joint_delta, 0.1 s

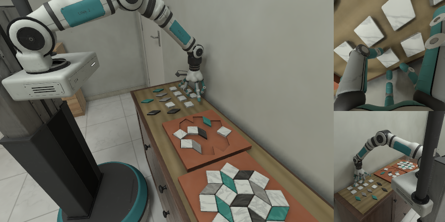R joints -24 67 67 0 46 2, 662 270 838, 0 0 -100, 92 38 0, 57, tips 0 -36 147, 113 -36 129, 21 29 147, -21 29 147, -112 -36 129. Torso joints 779. Base. Camera 486 -600 1315, 0 82 -57, 100 -5 -6

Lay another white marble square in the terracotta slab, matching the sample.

R500519488500494499490t500506500i500500500m497496500r503496500l500500500 B500500500
